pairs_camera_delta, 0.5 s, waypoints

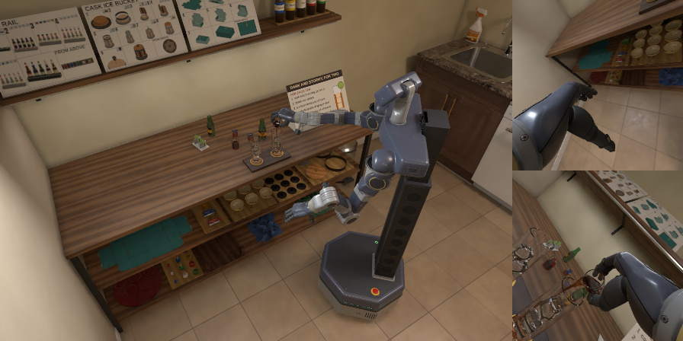R 115 -264 1961, -40 27 88, -78 -60 -17, 35, tips 15 21 124, 24 71 125, 6 71 125, -10 43 56, -22 42 51. L 203 226 1634, 4 72 70, 95 18 -24, 96, tips 15 12 123, 21 -106 124, 4 -106 125, -13 -107 122, -28 -104 102. Base. Camera 1328, -3 -74 -67

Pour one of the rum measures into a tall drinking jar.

R: position x=+0 y=+1 z=-2 rotation rx=+13.3 ry=-0.2 rz=-0.3 grip=-14 thumb thumb_x=+2 thumb_y=+23 thumb_z=-6 index index_x=-1 index_y=-12 index_z=-3 middle middle_x=+0 middle_y=-11 middle_z=-4 ring ring_x=+0 ring_y=-1 ring_z=+1 little little_x=+0 little_y=+0 little_z=+0 | L: position x=+0 y=+0 z=+0 | base forward=+0 left=+0 turn_left=+0.0
